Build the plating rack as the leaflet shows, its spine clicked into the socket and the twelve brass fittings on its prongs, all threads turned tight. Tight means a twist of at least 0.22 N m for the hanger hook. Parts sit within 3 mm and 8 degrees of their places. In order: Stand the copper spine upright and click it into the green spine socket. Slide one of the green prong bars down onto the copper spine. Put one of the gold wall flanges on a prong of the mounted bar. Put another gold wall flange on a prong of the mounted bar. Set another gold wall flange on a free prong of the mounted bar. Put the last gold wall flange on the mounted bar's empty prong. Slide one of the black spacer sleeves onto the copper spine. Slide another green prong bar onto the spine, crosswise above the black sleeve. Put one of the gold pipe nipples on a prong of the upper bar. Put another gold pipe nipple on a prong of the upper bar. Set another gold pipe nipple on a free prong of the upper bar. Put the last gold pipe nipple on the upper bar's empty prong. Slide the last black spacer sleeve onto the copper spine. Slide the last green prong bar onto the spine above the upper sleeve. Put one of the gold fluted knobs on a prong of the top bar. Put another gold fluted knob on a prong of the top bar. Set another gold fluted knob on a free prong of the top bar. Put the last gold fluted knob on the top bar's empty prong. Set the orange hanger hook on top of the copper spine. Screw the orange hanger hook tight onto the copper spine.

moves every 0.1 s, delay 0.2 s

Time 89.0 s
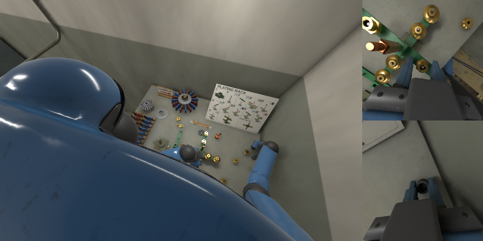C561 R635726314519594529583500444026e575646240 L526697286534594506517500402040e428647266

R499496500 L500496500
R498490500 L500490500
R493484499500499500500 L498483501500498500500
R484479498500497500500 L495478503500494499500
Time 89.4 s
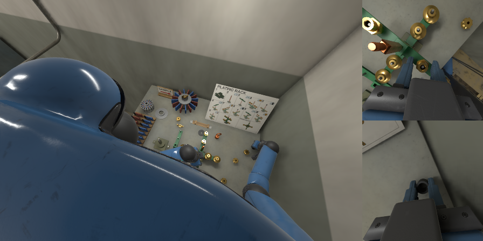C561 R635725314519594529583500444026e574647240 L526696286534594506517500402040e428647266

R472476496500496500500 L491479506500491498500
R461475495500495500500 L487484509501490498500
R455475494500494500500 L484492512501490498500
R452474494500493500500 L483498513501489498500
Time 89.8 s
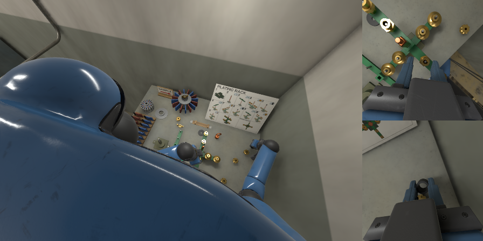C561 R624715313518594530586500449026e565651232 L523687288535593511529500404040e425646265

R451473494500493500500 L481503515501488498500
R451474494500493500500 L478508517501486497500
R452474494500492501500 L477511518502483497500
R451474494500492501500 L477513518503482497500
